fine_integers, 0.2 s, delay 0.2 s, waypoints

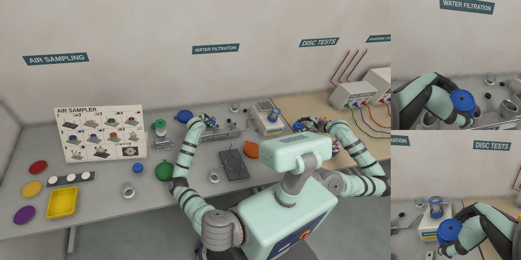R 373 -480 176, 43 53 -73, 77 -63 0, 50, tips 13 4 105, 18 66 105, 3 66 105. L 610 -44 162, -3 -73 -68, -100 3 1, 50, tips 13 -3 105, 18 -65 106, 4 -65 105. Base. Camera -49 428 996, 57 -33 -75, -44 -89 6
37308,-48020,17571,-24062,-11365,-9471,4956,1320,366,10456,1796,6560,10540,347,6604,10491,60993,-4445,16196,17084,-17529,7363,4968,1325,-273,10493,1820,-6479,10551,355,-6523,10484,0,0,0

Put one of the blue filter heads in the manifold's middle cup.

37250,-48000,17621,-24115,-11327,-9574,3528,1467,1679,10394,1765,5666,10430,353,6218,10447,61300,-8689,14935,17132,-17478,7507,3557,1341,-1586,10489,1780,-5596,10420,357,-6102,10390,63,-22,-2
